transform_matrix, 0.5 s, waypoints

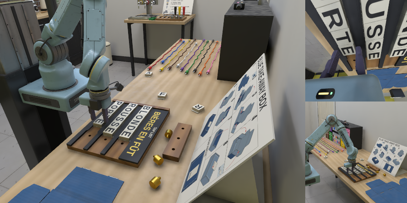R 455 -212 47, 1 0 -100, 100 1 1, 42. Base. Camera 868 -736 473, -34 80 -49, 93 38 -4
matrix: -0.013 1.000 0.006 0.455 1.000 0.013 -0.005 -0.212 -0.005 0.006 -1.000 0.047; gripper: 0.042
base: 0.000 0.000 0.000

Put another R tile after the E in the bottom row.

matrix: -0.525 0.851 0.004 0.601 0.851 0.525 0.001 -0.084 -0.001 0.005 -1.000 0.063
